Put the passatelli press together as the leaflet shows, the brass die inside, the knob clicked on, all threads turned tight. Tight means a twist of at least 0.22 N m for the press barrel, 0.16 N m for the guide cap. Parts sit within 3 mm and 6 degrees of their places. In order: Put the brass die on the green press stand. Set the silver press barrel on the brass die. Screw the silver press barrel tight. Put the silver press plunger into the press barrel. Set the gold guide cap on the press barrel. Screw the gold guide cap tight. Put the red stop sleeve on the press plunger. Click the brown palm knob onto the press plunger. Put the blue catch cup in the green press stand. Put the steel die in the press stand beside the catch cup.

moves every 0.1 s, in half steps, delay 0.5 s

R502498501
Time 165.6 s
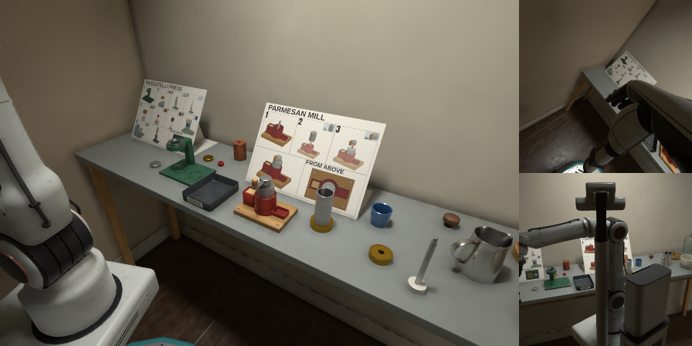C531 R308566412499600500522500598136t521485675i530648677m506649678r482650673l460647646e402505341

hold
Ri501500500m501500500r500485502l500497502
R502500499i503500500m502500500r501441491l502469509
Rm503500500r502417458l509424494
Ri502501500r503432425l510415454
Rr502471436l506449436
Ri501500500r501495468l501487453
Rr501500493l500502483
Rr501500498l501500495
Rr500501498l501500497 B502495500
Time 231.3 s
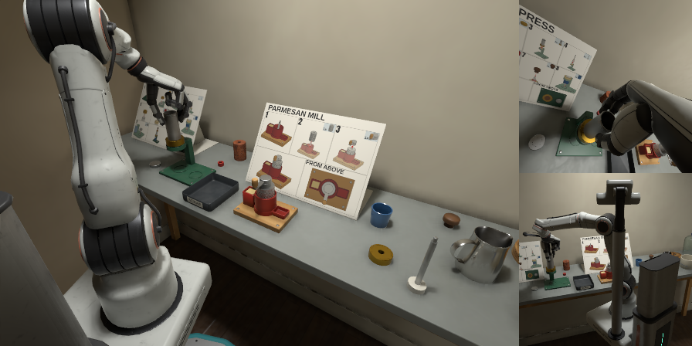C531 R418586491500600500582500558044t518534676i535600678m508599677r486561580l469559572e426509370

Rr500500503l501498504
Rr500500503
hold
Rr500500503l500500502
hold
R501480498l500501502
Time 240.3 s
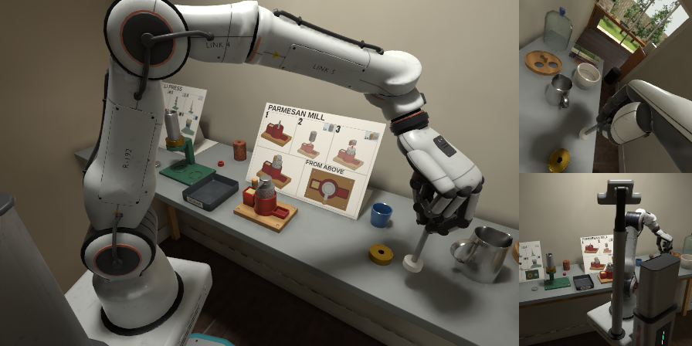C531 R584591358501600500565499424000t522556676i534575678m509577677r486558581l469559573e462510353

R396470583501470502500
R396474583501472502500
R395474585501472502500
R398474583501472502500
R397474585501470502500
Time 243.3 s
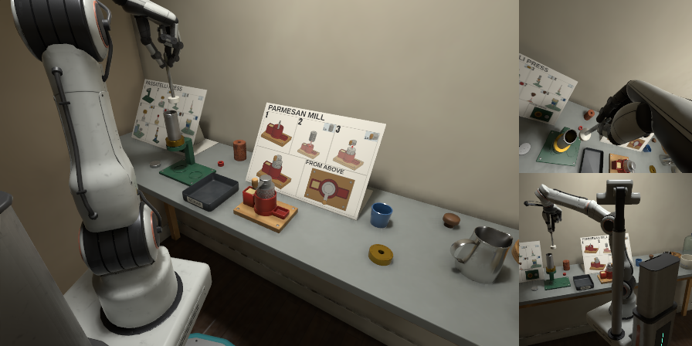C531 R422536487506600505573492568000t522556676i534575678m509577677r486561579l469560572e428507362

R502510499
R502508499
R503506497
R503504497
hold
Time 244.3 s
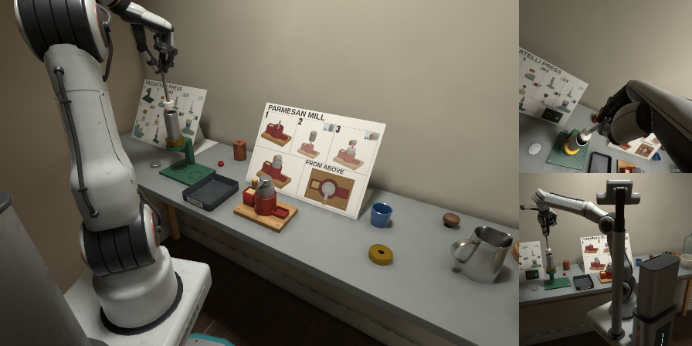C531 R417542491504600507569492572000t522556676i534575678m509577677r486561579l469560572e427508365

R505498495
hold
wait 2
R501500496
R500504494
R500508494
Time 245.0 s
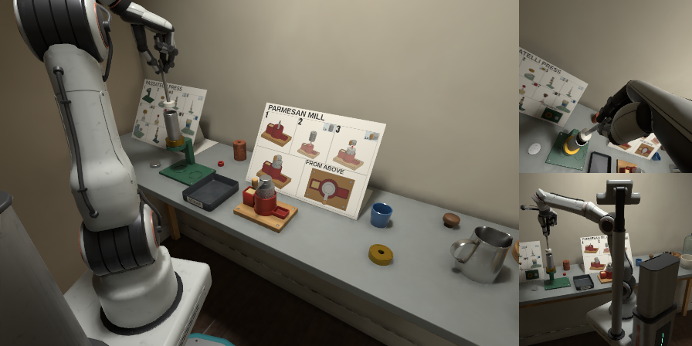C531 R417542491504600507569492572000t522556676i534575678m509577677r486561579l469560572e427507365

R500508494
R502508494
R502508494
R501508496
R501506496
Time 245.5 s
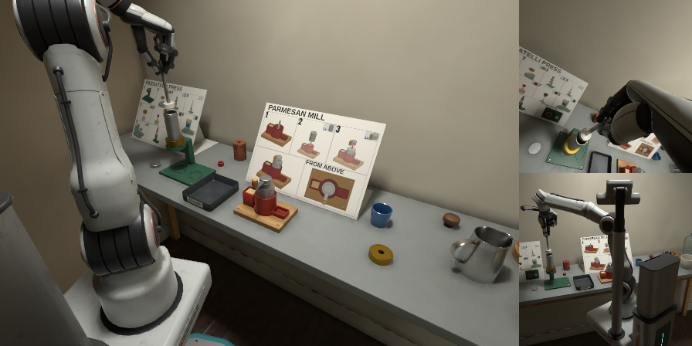C531 R417543490504600507569492572000t522556676i534575678m509577677r486561579l469560572e427507364

R501506496
R501508496
R502508499
R502506499
R503506497
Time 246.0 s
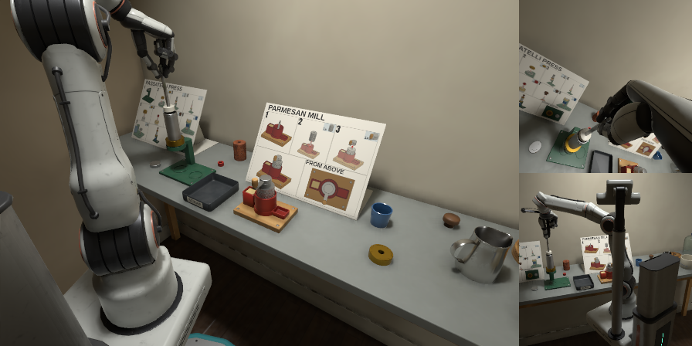C531 R417546490504600507569492572000t522556676i534575678m509577677r486561579l469560572e428507363

R501508496
hold
hold
hold
R504520499
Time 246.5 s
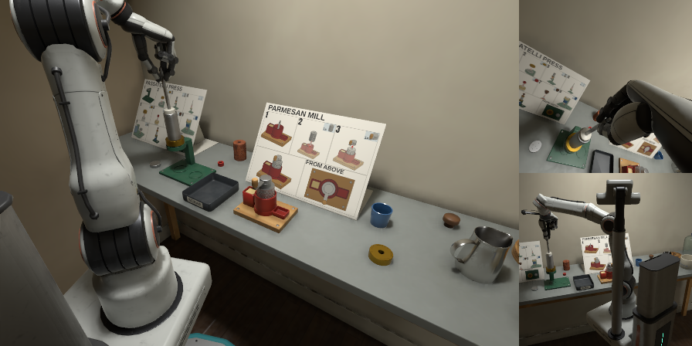C531 R417549490504600507569492572000t522556676i534575678m509577677r486561579l469560572e428507362

R504544501498500501500
R504558501
R506556502497500503500
R506554500
R504550499499500502500
R502540499499500502500
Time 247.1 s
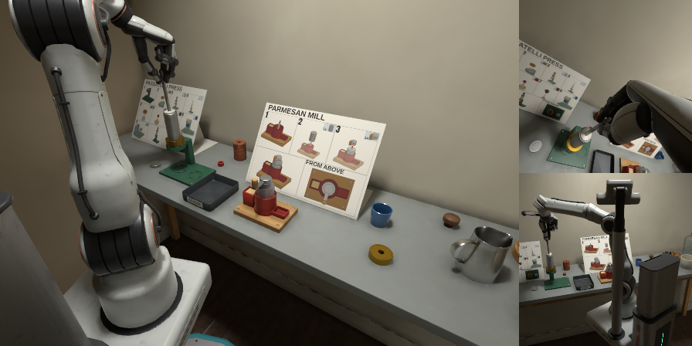C531 R417551490504600507569492572000t522556676i534575678m509577677r486561579l469560572e428507362

R502526499
R503520497500500500500
R501518496
hold
hold
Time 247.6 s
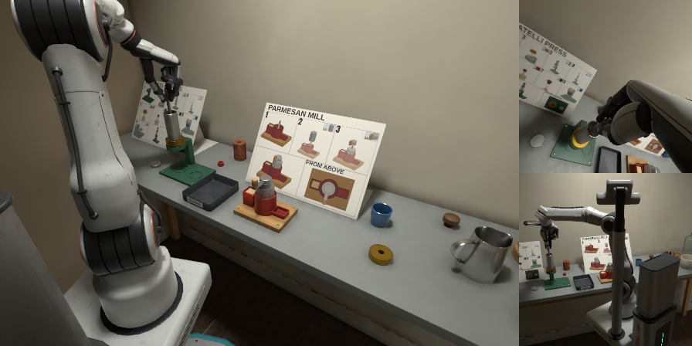C531 R417567491502600504569495572000t522556676i534575678m509577677r486561579l469560572e428507362

R502500499
hold
Rt501513496
Rt501507498i499498499m500499499r500499502l501499502
Rt500495500i501510501m500507500r500498505l501497507
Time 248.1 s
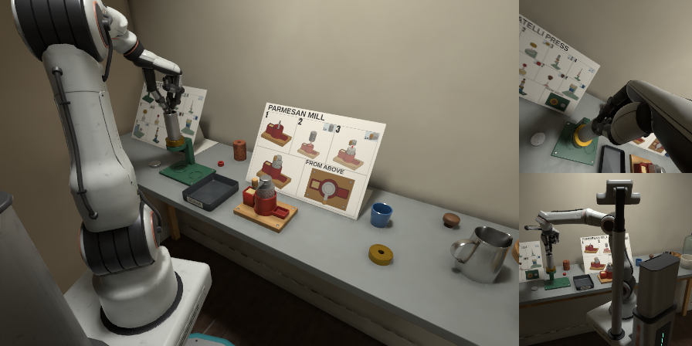C531 R418573491502600504569496572000t522556676i534575678m509577677r486561579l469560572e428507363

Rt500487501i500506499m500513501r500495510l502495509
Rt500485501i500509499m500513501r500497511l501498509
Rt500490501i500510500m500508501r500499507
Rt500497500i500508501m500502500r500500503l500500502
Rr500500502l500500501
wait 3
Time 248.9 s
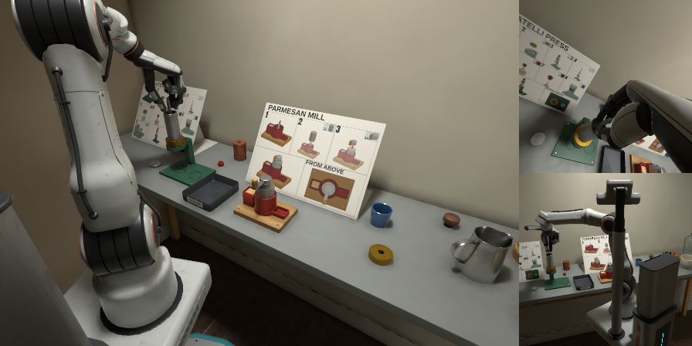C531 R418573491502600504569496572019t521545677i534583677m509589678r486557590l470555581e428507363

R501470498
R503440497t500498500i500503500m500502500
R506420493500498500500t500492500i500508500m500508500
R518426486500496500500t500487500i500513500m500513500
R555464461499492502500t500484500i500516500m500516500
R589514436498488501500t500486500i500513500m500513500
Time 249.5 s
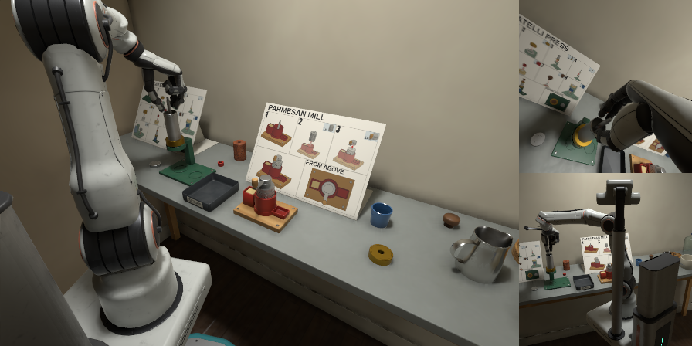C531 R418573491502600503569496572028t521542677i534591678m509591678r486557594l469556584e428507363

R609536423499486502500
R610538421500486500500
R605536422500486500500t500499500
R605538422500486500500
R607538422498486499500
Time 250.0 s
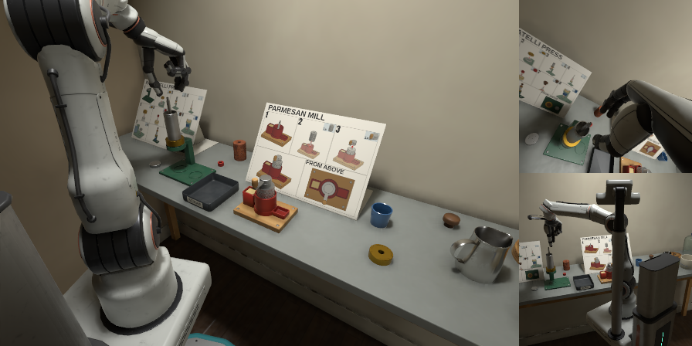C531 R425559485502600503566496575059t521527677i534607678m509607678r486557594l470556584e430506358

R605536424498486499500
R604536425499486498500
R602536427501488498500
R599536428499488498500
R600536426499488498500
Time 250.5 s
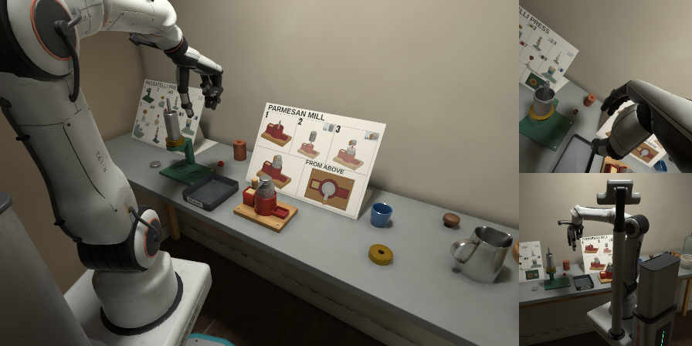C531 R454570464500600503554497584070t521521677i534612678m509612678r486557594l470556584e433506331

R602538427498486499500
R601536429498486499500
R602538427498486499500
R605540424499486498500
R607540424497486497500
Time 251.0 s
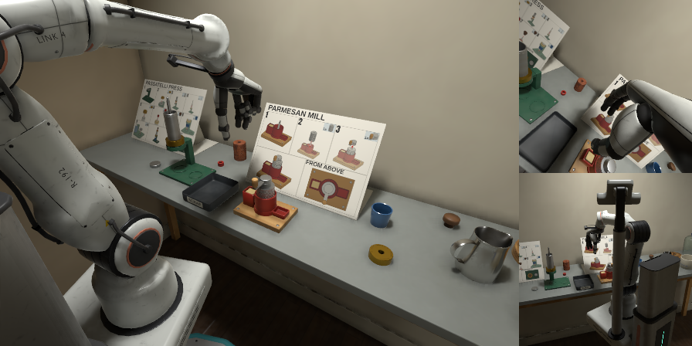C531 R482580445500600503542497591070t521521677i534612678m509612678r486557594l470556584e422509322

R604540425496486499500
R604540425496486499500
R606540426497486497500
R606540426497484497500
R604540425496484499500
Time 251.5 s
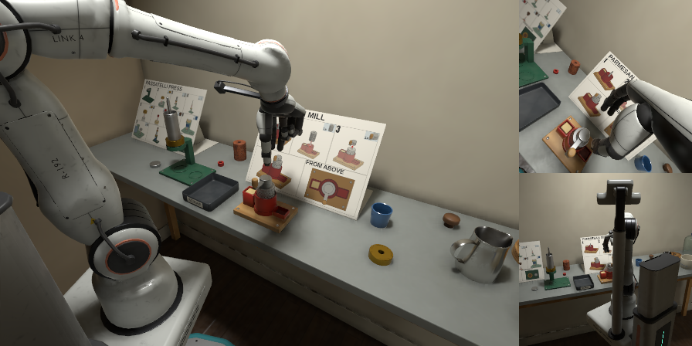C531 R510590424499600503529497596070t521521677i534612678m509612678r486557594l470556584e419507335

R602540425496486499500
R604540425496486499500
R604540425498486499500
R602542427498486499500
R586552437497486497500
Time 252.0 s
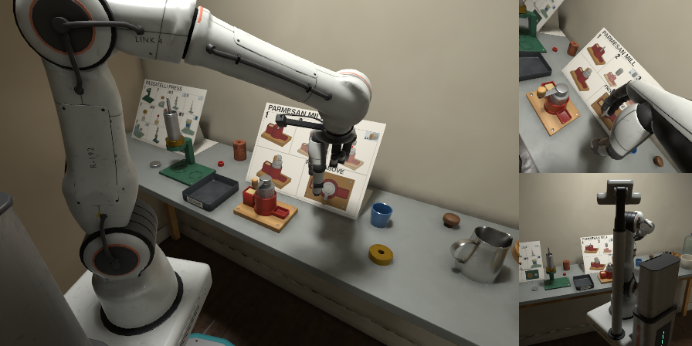C531 R540601404500600502515498599070t521521677i534612678m509612678r486557594l470556584e442505347

R565566452497488497500
R542564470499490498500
R518550486499494498500
R505528497
hold
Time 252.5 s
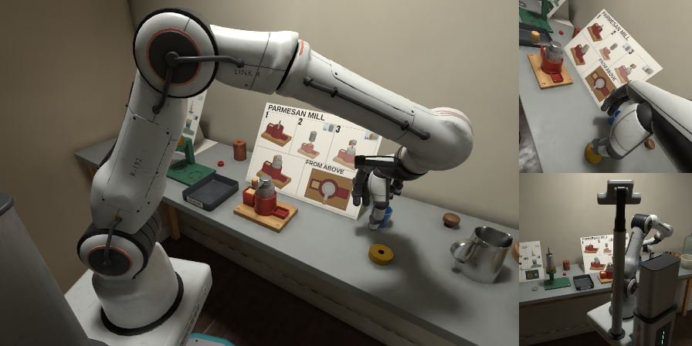C531 R568612384499600501501499600070t521521677i534612678m509612678r486557594l470556584e474514347

hold
hold
hold
hold
hold
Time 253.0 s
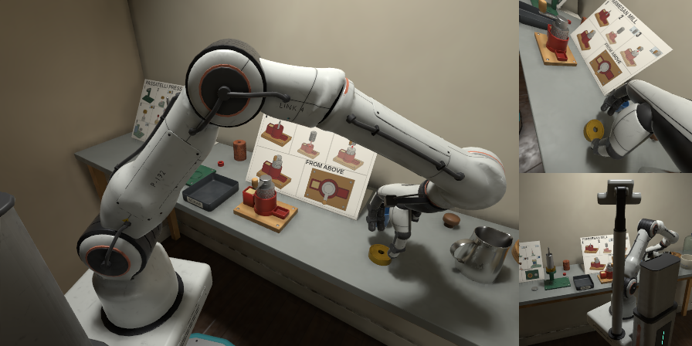C531 R577626377499600501495499600070t521521677i534612678m509612678r486557594l470556584e488524345

R495500503
R495500505
hold
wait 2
R502514494
R503528490
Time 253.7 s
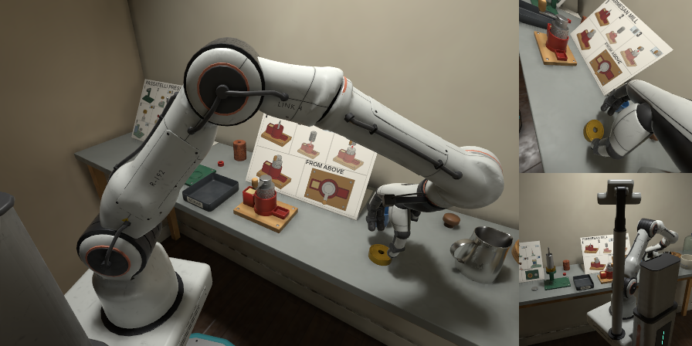C531 R576626378500600500495500600070t521521677i534612678m509612678r486557594l470556584e488523345

R502536492
R499534496
R499530498
R498524499
R498512501
hold
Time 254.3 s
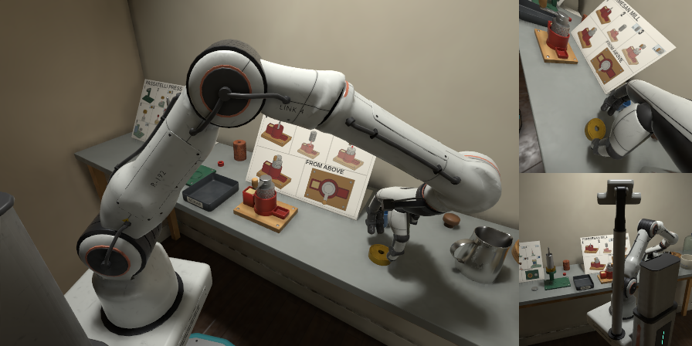C531 R577629377500600500495500600070t521521677i534612678m509612678r486557594l470556584e489524345

R498498499
Rt500503500i500497500m500497500
Rt500509500i500491500m500491500
Rt500512500i500488500m500488500
Rt500511500i500487500m500488500
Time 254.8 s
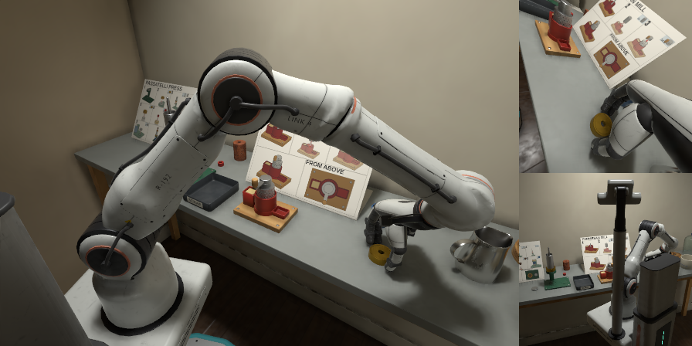C531 R577636377500600500495500600070t521521677i534612678m509612678r486557594l470556584e492527344

Rt500505500i500499500m500501500
Rt501506499i499497499m500498499r500500499l501500499
Rt501514497i499494498m500494497r500500496l501500496
Rt501519496i499490498m500489497
Rr500500496l501501496
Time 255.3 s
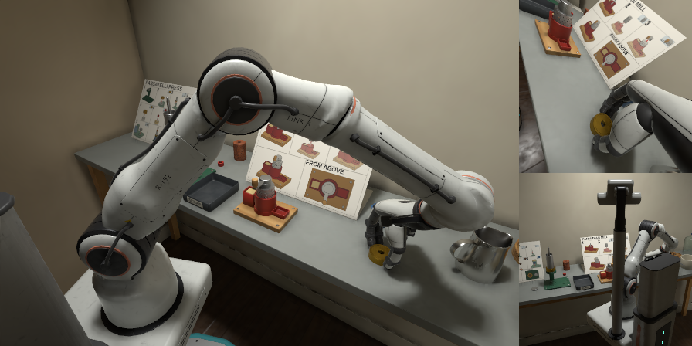C531 R577636377500600500495500600052t521529677i534602678m509603678r486557594l470556584e492527344

Rt501521496i499488498m499489497r500500496l501501496
Rr500500496
Rr500501496l500501497
Rr500501496l500501497
R498494501500498500500
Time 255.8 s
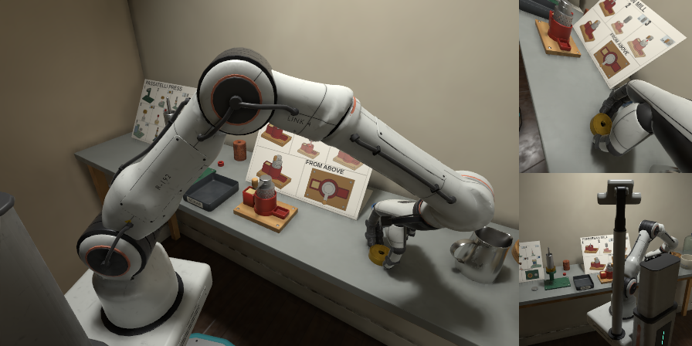C531 R577636376500600500495500600050t521530677i534601678m509602678r486557590l470556581e492527344

R493472504500494500500t502521495r500501496l500501497
R487442509500490500500
R474414520500484500500
R458400530500478500500r499502499l500501499
R439402545500476500500
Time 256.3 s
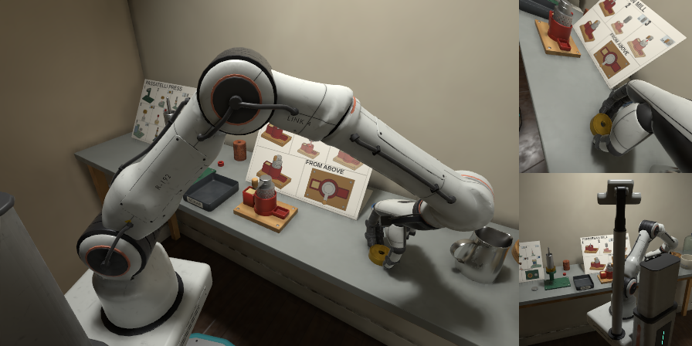C531 R577636376500600500495500600049t521530677i534601678m508602678r486557584l470558575e492526344

R422414557499472502500
R409432566499470502500t503521496r500502499
R403448570499472504500
R396454575499472504500
R396456575501472504500
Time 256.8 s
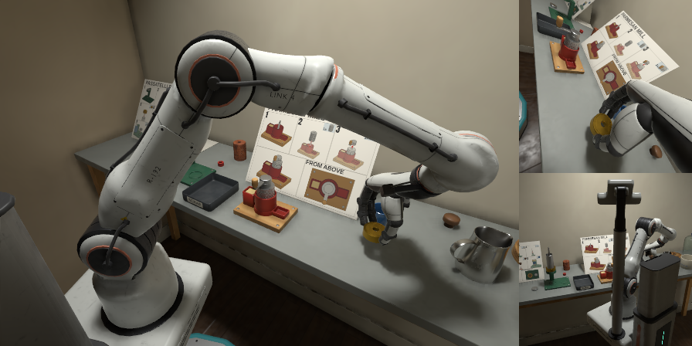C531 R570618382501600500481500598049t521530677i535600678m508601678r486559580l469559572e485521346

R396454573501472504500
R398456573501472502500
R396456575501472502500
R394456574501472504500
R396456573501472504500
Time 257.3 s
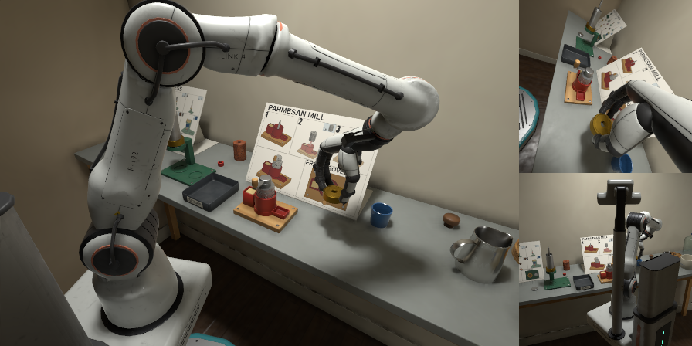C531 R544602400502600499455501589049t522530677i535601678m508601678r486561579l469560572e468512352

R398456573501472502500
R399456571501472502500
R398454573501472504500
R398456575501472504500
R398458573501474502500
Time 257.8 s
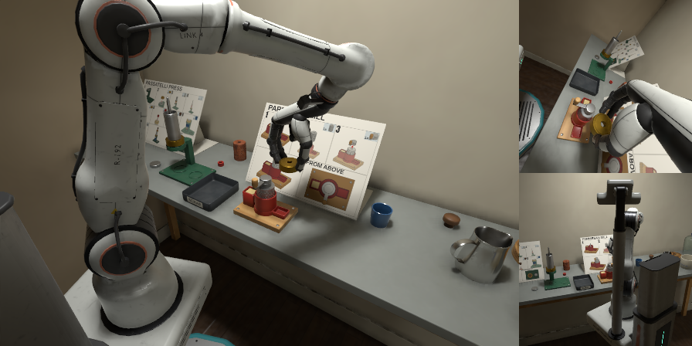C531 R516591420501600499433501575049t522530677i535601678m508601678r486561579l469560572e453507354

R396456573503474503500
R399456571503472503500
R398456573503472503500
R398458573501474502500
R396456573501472504500
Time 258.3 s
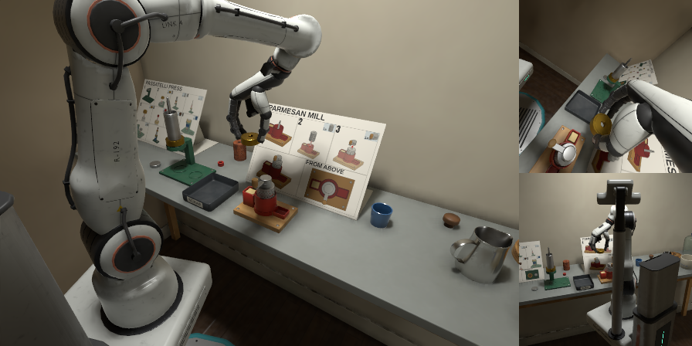C531 R489580440501600499416502554049t522530677i535601678m508601678r486561579l469560572e446506356

R398458573503472505500
R398456575503472503500
R399456571501472502500
R401458570501474502500
R406462567503476503500
